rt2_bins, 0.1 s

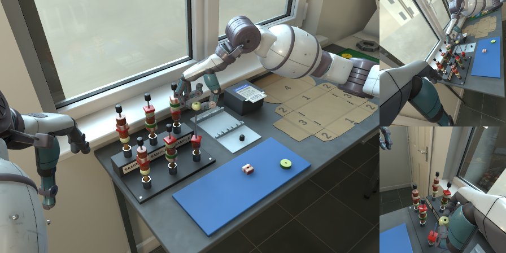R 735 -53 1005, -16 30 -94, 88 47 0, 12, tips 25 34 134, 26 78 135, 9 56 79. L 693 384 1117, 0 0 -100, -54 84 0, 119, tips 22 14 152, 30 -130 154, 6 -130 154. Base. Camera 207 548 1576, 53 -57 -62, -75 -66 -3

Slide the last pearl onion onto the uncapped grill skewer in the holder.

0 126 132 127 128 128 128 255 128 128 128 128 128 128 128 128 128 128 128 128 128 128 128 0 128 128 128 128 128 128 128 128 128 128 128 128
